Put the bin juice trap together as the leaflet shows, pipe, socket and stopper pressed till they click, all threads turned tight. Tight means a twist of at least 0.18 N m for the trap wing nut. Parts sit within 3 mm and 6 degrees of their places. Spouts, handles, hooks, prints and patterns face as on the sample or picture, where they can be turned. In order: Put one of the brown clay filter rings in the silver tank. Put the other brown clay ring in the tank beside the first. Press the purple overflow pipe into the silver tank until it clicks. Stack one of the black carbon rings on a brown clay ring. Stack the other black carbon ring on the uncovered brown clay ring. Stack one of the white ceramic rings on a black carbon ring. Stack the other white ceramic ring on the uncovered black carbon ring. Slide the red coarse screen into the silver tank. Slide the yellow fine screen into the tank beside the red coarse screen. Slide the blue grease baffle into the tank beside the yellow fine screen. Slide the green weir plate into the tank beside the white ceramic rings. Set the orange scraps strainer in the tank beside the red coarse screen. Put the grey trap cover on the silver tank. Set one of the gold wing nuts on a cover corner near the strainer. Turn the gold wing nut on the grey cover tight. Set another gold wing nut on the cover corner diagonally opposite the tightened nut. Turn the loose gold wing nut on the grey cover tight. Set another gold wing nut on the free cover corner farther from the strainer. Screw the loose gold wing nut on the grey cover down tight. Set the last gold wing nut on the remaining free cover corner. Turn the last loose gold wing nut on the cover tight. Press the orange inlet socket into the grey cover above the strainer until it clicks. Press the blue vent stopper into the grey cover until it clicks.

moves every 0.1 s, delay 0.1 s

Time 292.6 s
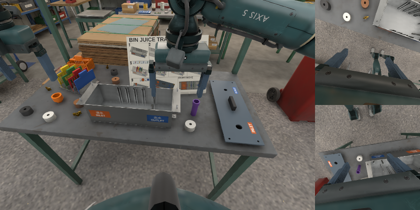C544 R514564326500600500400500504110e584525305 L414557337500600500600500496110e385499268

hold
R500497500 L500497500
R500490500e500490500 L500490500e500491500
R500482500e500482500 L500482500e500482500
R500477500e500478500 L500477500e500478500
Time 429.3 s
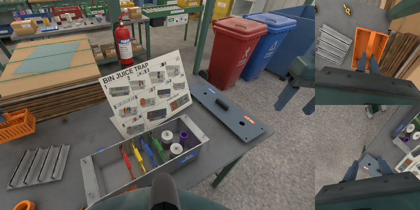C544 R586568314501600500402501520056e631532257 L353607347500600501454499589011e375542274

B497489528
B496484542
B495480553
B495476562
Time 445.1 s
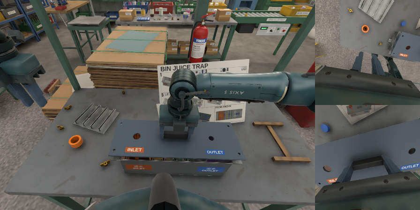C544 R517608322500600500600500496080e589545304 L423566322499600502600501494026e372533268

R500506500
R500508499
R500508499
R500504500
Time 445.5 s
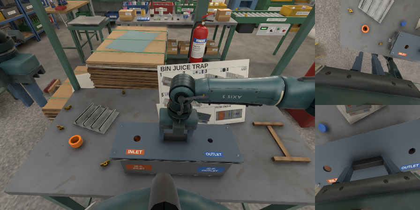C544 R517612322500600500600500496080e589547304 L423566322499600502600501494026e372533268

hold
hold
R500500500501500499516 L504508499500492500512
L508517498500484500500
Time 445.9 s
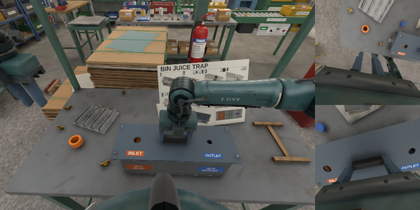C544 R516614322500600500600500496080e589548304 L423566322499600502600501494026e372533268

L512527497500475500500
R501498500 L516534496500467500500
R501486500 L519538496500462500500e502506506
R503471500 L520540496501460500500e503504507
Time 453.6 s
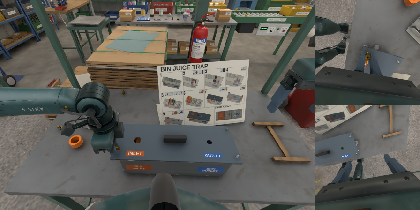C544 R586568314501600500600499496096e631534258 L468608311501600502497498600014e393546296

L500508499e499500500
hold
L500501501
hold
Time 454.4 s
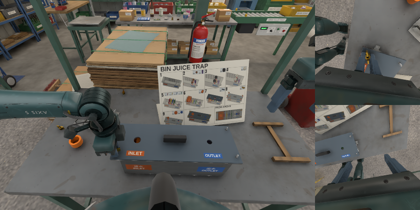C544 R586567314501600500600499496096e631534258 L468612311501600502498498600014e393547297

L500503500500536500500
L500503500500545500500
L500503500500543500532
L500503500500527500500
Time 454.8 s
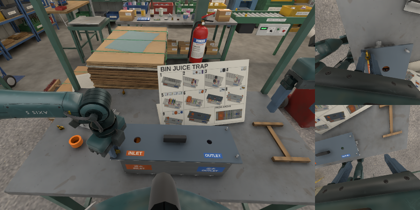C544 R586567314501600500600499496096e631534258 L468612311500600501541499591014e393547297

L500502501500510500500
hold
L500500500
hold
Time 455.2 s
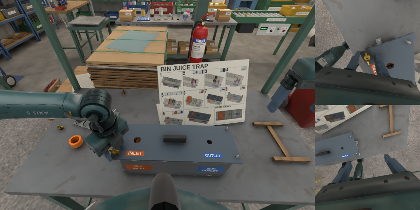C544 R586567314501600500600499496096e631534258 L468612311500600501562499579046e394547297

L500500500
L500497500
L500494500
hold
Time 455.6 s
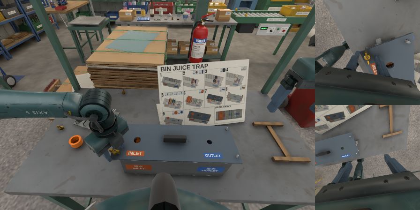C544 R586567314501600500600499496096e631534258 L468612311500600501562499579046e394546297

L500498501
L500498503
L501496506
L500497509e501493502
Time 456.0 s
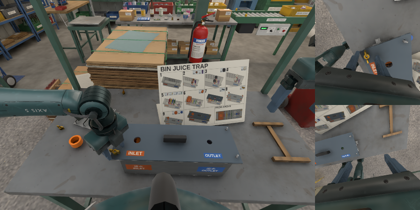C544 R586567314501600500600499496096e631534258 L468610312500600501562499579046e394546297

L499498512e502495502
L499499516500501500500
L501500518
L509500516
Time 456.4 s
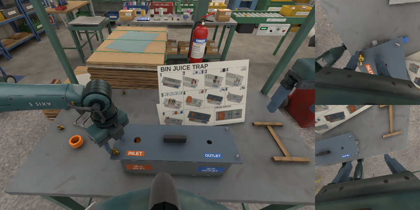C544 R586567314501600500600499496096e631534258 L467610317500600501562499578046e395544298

L518500510
L522500499500501500500
L523500488500501499500
L514500482
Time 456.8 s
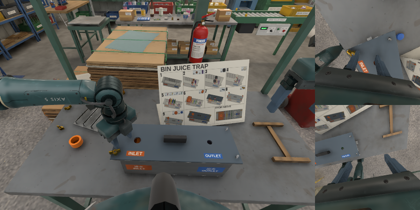C544 R586568314501600500600499496096e631534258 L474610319500600501563499577046e400545302

L504500479
L492501484500501500500
L484501490
L479501501
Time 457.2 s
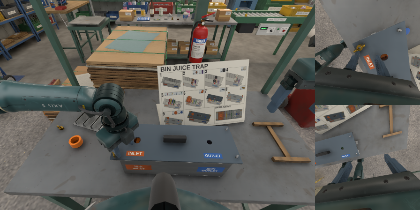C544 R586568314501600500600499496096e631534258 L474610312500600502564498577046e400545302

L479501512500500500500
L485501519500501500500
L495500521
L509499517
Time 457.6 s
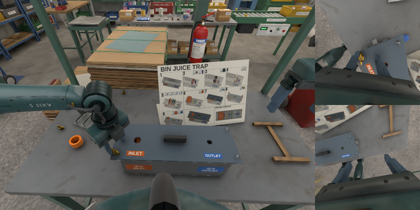C544 R586567314501600500600499496096e631534258 L468610317500600501565499576047e395545298

L518500510
L522500499500501500500e518499513
L523500488e515498511
L514500482501501500500
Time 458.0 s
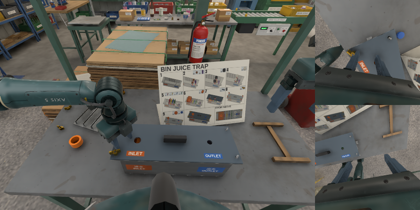C544 R586568314501600500600499496096e631534258 L475610319500600501566499575046e400545302

L503500480
L492500484
L484501490499500500500
L479501501499501500500
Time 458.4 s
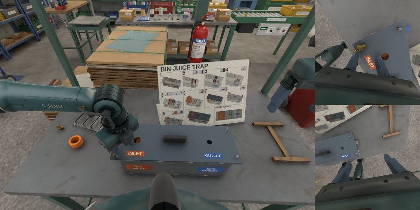C544 R586567314501600500600499496096e631534258 L474610312500600502566498575045e400545302

L479500513
L486500520
L497500521
L510500516500501500500
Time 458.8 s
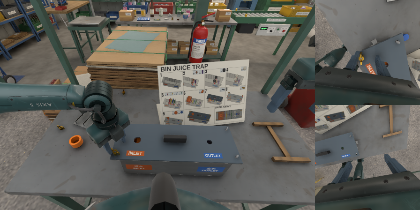C544 R586567314501600500600499496096e631534258 L468610317500600501567499574046e395545298

L518500510
L522500499
L523500487501501499500
L514500481
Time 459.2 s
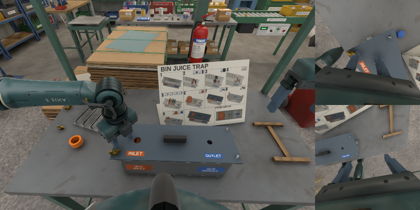C544 R586567314501600500600499496096e631534258 L475610319500600501568499573046e400545302

L503500479
L492500485
L484501491499501500500
L480501502
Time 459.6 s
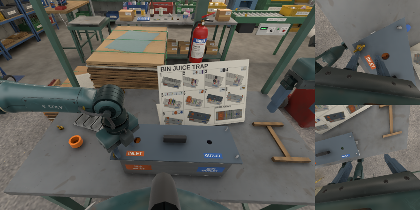C544 R586568314501600500600499496096e631534258 L475610312500600502569498573046e400546302

L479500513
L486500520500501500500
L497500522
L510500517e511497509
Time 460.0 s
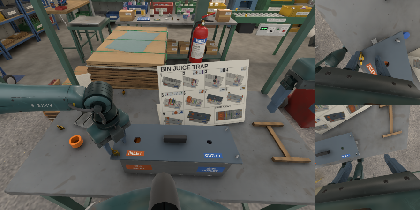C544 R586567314501600500600499496096e631534258 L468611317500600501570499572046e395545298

L518500509
L522500498501501500500
L522500487
L513500480
